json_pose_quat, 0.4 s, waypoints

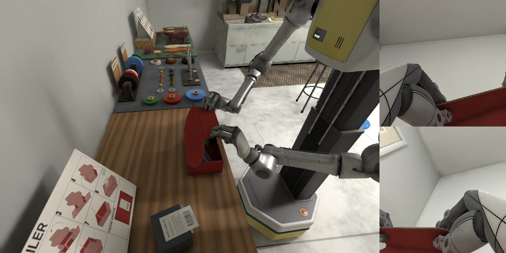R 558 -26 218, 60 80 -7, 12 0 99, 0, tips 17 43 134, 26 55 136, 6 56 135, -11 57 131. L 562 128 218, 81 -58 -10, -12 1 -99, 0, tips 17 -42 133, 21 -55 134, 7 -56 135, -11 -55 131. Base. Camera 718 653 715, -8 -75 -65, -99 13 -2
{"right": {"position": [0.558, -0.026, 0.218], "rotation": [0.186, 0.266, 0.681, 0.656], "gripper": 0.000, "thumb": [0.017, 0.043, 0.134], "index": [0.026, 0.055, 0.136], "middle": [0.006, 0.056, 0.135], "ring": [-0.011, 0.057, 0.131]}, "left": {"position": [0.562, 0.128, 0.218], "rotation": [0.286, -0.359, 0.650, -0.605], "gripper": 0.000, "thumb": [0.017, -0.042, 0.133], "index": [0.021, -0.055, 0.134], "middle": [0.007, -0.056, 0.135], "ring": [-0.011, -0.055, 0.131]}, "base": [0.000, 0.000, 0.000]}

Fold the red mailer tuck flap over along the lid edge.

{"right": {"position": [0.566, -0.027, 0.224], "rotation": [0.162, 0.288, 0.687, 0.647], "thumb": [0.017, 0.047, 0.132], "index": [0.025, 0.053, 0.135], "middle": [0.006, 0.055, 0.134], "ring": [-0.011, 0.057, 0.130]}, "left": {"position": [0.570, 0.127, 0.224], "rotation": [0.263, -0.380, 0.659, -0.593], "thumb": [0.017, -0.045, 0.132], "index": [0.022, -0.053, 0.134], "middle": [0.007, -0.054, 0.135]}}
